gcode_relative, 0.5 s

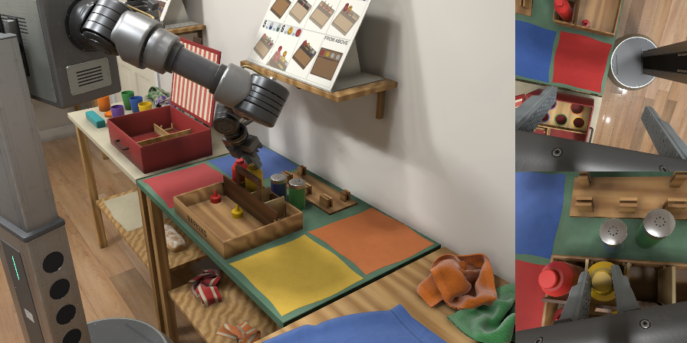R 465 -328 155, 50 -1 -86, -1 -100 1, 27. L 372 16 475, -5 -17 -98, -95 30 0, 110. Base. Camera -640 -1296 842, 68 59 -44, 64 -77 -3

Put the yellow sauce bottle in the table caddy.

T1 G91 G1 X-0.4 Y0.7 Z-6.6 A0.0 B0.0 C0.0 S20.6
